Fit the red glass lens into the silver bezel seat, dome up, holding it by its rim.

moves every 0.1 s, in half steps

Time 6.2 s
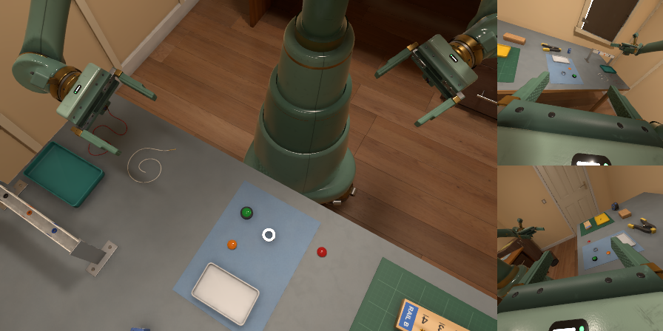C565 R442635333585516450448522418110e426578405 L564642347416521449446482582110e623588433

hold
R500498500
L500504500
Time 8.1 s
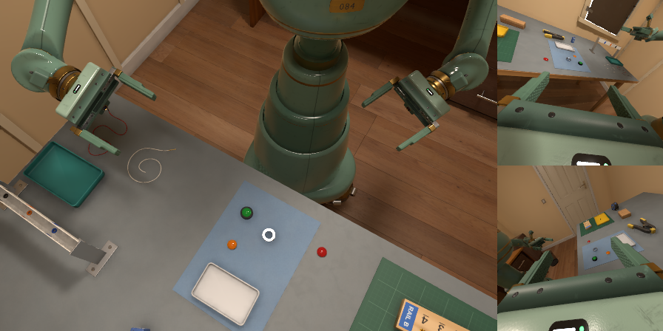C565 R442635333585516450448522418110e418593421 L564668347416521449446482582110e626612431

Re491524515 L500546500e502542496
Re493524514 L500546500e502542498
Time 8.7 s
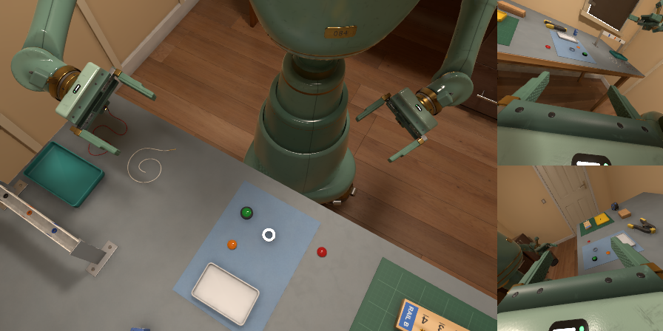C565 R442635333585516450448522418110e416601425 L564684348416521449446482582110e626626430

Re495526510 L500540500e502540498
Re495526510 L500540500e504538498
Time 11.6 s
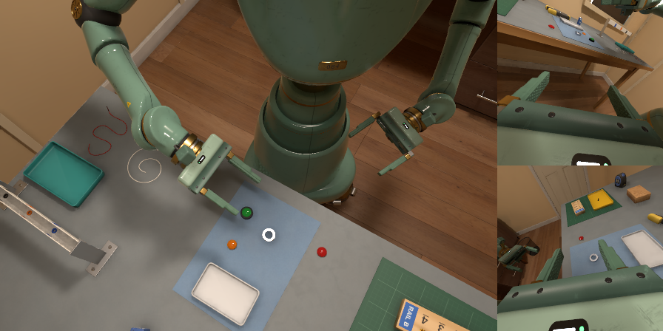C565 R494664305576541450442509419067e417630395 L564702347416521449446482582110e628645428

R581544457503502514500e558556442
R581544457503502514492e570558445
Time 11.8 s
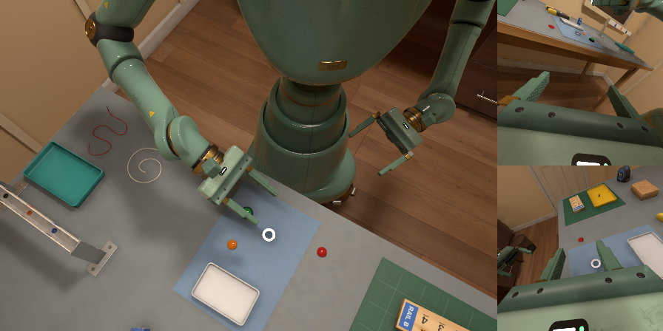C565 R503669301574545450441507420059e423636389 L564702347416521449446482582110e628645428

R579546457501502514500
R579548457501502514493
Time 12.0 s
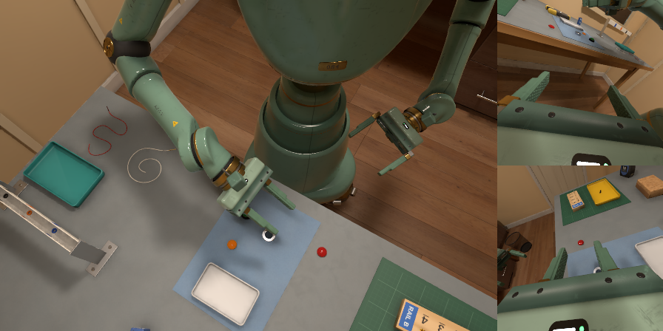C565 R511674296571549449440505420051e431642383 L564702347416521449446482582110e628645428

R577552461503502514500
R571554465503502514500
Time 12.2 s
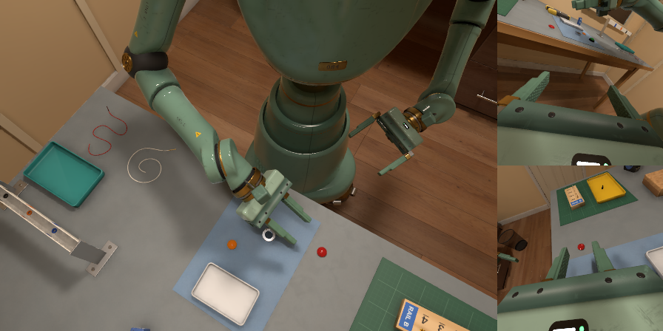C565 R518678293569552449440503420044e440646378 L564702347416521449446482582110e628645428

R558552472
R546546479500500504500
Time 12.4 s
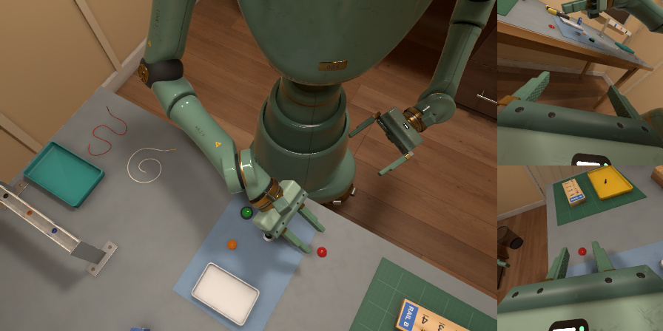C565 R526685288566555450439501421044e448649374 L564702347416521449446482582110e628645428

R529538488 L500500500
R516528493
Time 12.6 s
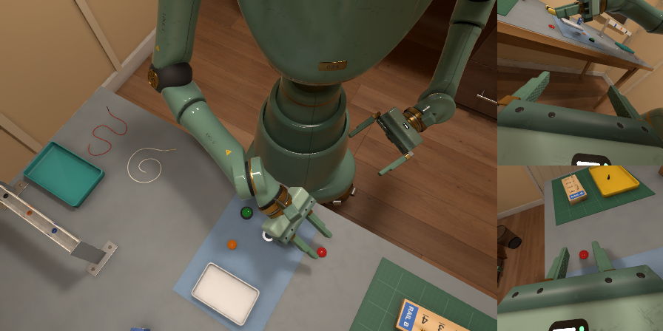C565 R530690287566556450439500420044e452650373 L564702347416521449446482582110e628645428

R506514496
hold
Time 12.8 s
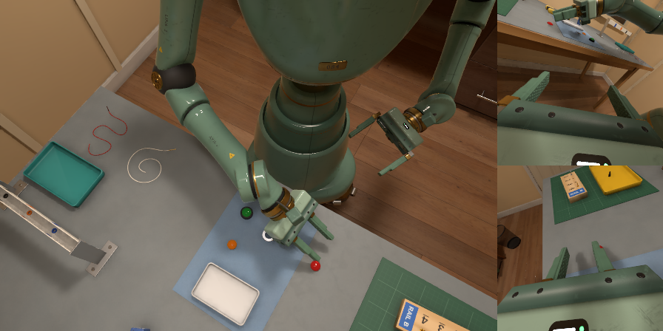C565 R531692286566556450439500420044e453650372 L564702347416521449446482582110e628645428

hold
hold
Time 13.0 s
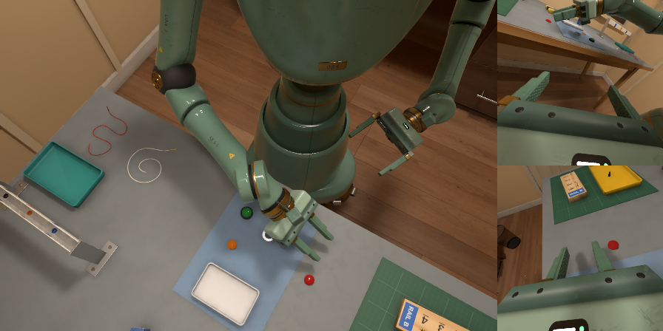C565 R531692286566556450439500421044e453650372 L564702347416521449446482582110e628645428

hold
R487494483
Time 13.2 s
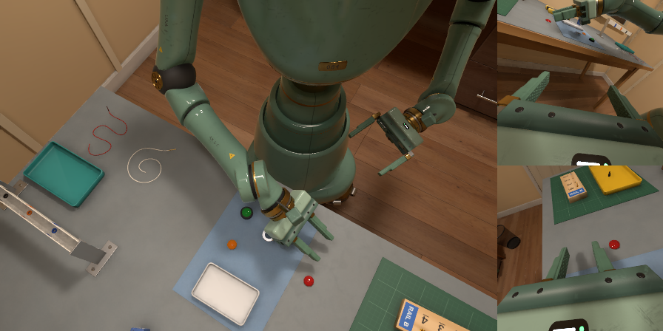C565 R531692286566556450439500421044e453650372 L564702347416521449446482582110e628645428

R474490466
R467492458
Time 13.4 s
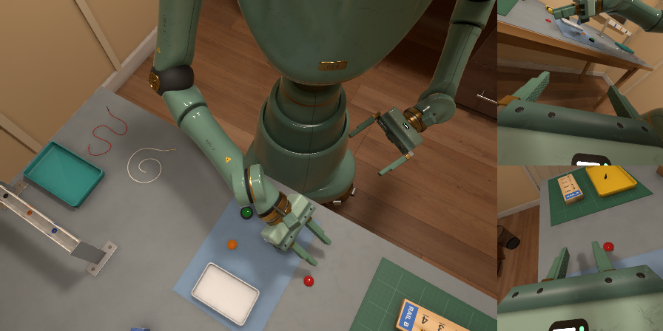C565 R528690282566556450439500421044e452648370 L564702347416521449446482582110e628645428

R469496460
R482504471
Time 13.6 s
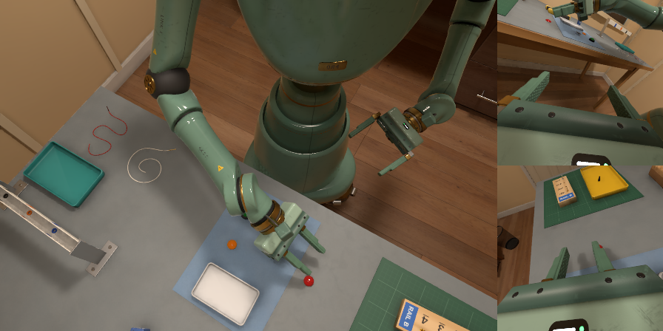C565 R525690278566556450439500421044e450647366 L564702347416521449446482582110e628645428

R493510482
R499508492
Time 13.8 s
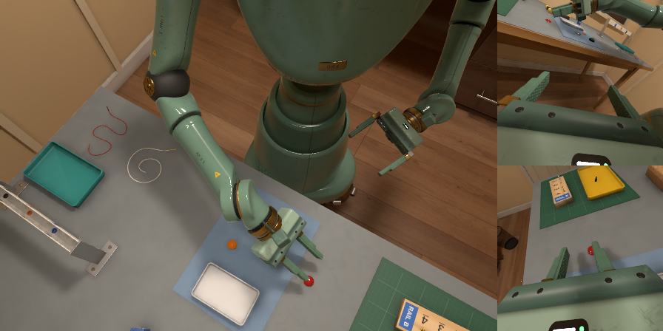C565 R524691276566556450439500420044e451646364 L564702347416521449446482582110e628645428

hold
hold
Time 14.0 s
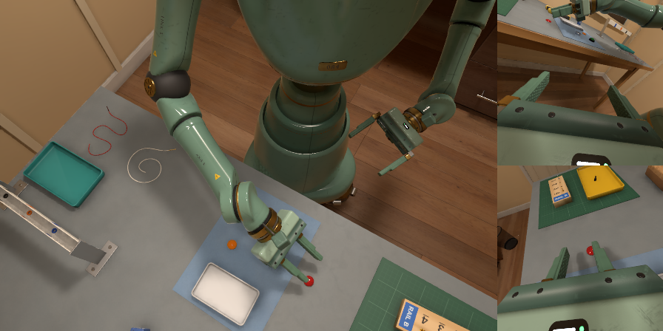C565 R524692276566556450439500421044e451646364 L564702347416521449446482582110e628645428

hold
hold
R499500488
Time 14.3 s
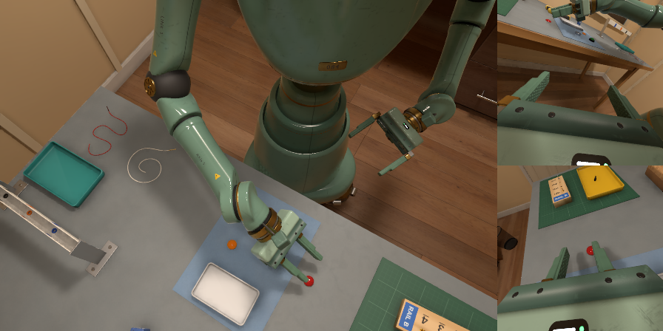C565 R524692276566556450439500421044e451646364 L564702347416521449446482582110e628645428

R497500478
R498508474
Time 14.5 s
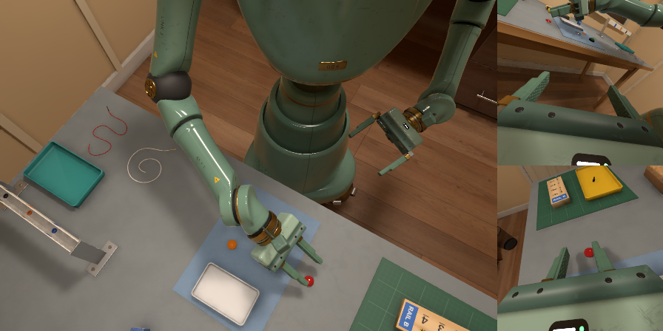C565 R524692273566556450439500421044e452645362 L564702347416521449446482582110e628645428

R497518478500500502490
R499520486
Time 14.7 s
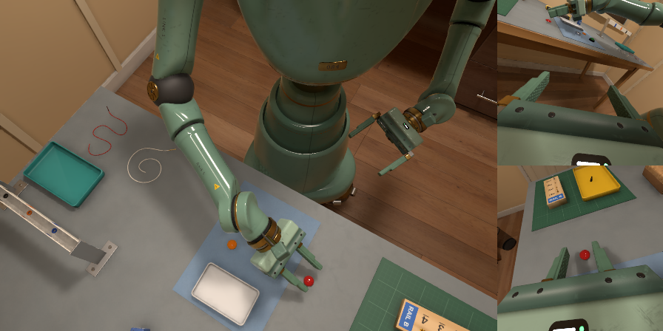C565 R523694270566556450439500421042e454645360 L564702347416521449446482582110e628645428

R500522494500500500489
R498518498
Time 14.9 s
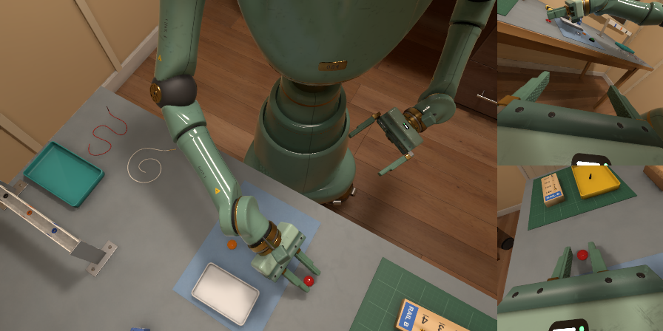C565 R524696270566556450439500420031e455645359 L564702347416521449446482582110e628645428

R498512498
R500508500
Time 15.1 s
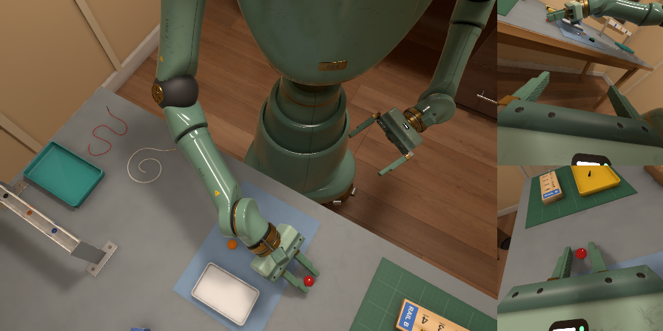C565 R523698269566556450439500420031e456645359 L564702347416521449446482582110e628645428

R502506500
R500506500
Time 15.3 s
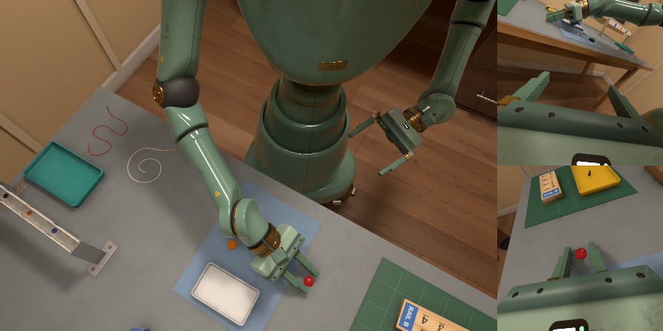C565 R523698269566556449439500421031e456645359 L564702347416521449446482582110e628645428

hold
hold
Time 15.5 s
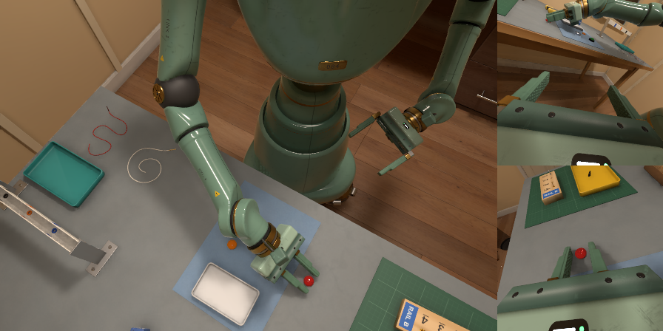C565 R523698269566555449439500420031e456645359 L564702347416521449446482582110e628645428

R500502500
R502498500502500502496
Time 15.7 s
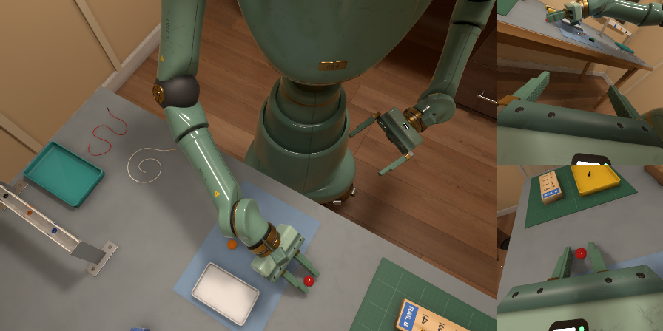C565 R523698269566556450439500421031e456645359 L564702347416521449446482582110e628645428

hold
hold
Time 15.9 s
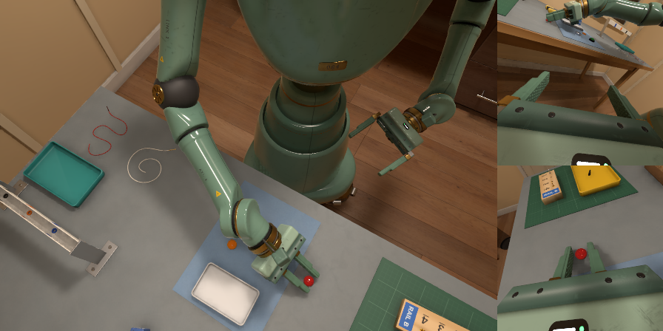C565 R524698269566556450439500421027e456645359 L564702347416521449446482582110e628645428

hold
R500498500500500500496
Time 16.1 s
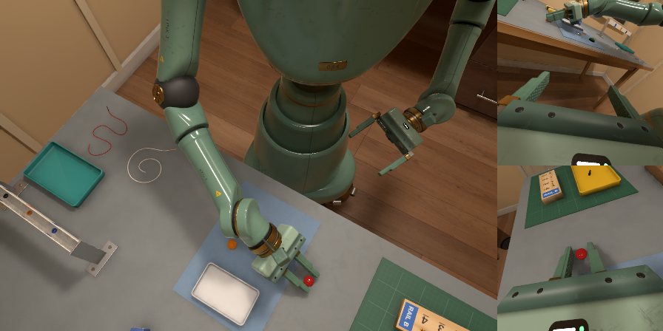C565 R524698269566556450439500420023e456645359 L564702347416521449446482582110e628645428

hold
R500500500500500500496
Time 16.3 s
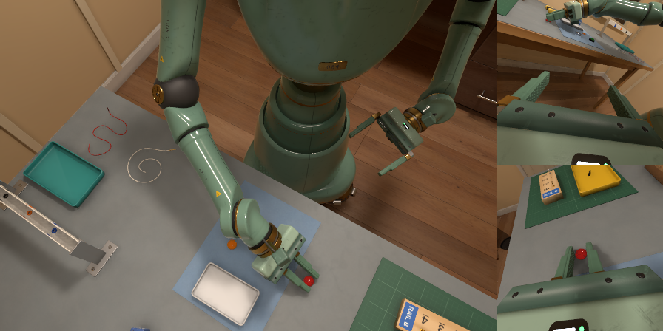C565 R524698269566556450439500421021e456645359 L564702347416521449446482582110e628645428

hold
R500500502500500500496
hold
R498498500500500500496
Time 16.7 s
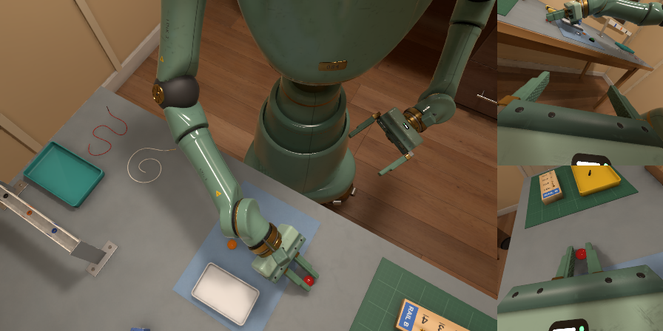C565 R524698269566556450439500421021e456645359 L564702347416521449446482582110e628645428

R498488502
R496476504
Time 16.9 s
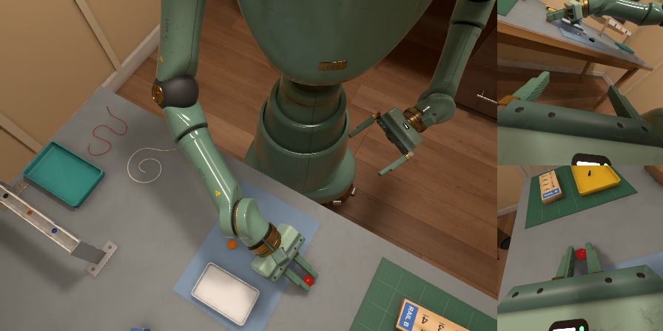C565 R523697269566556450439500421021e456645359 L564702347416521449446482582110e628645428

R489466513500502500500
R480460525500504498500
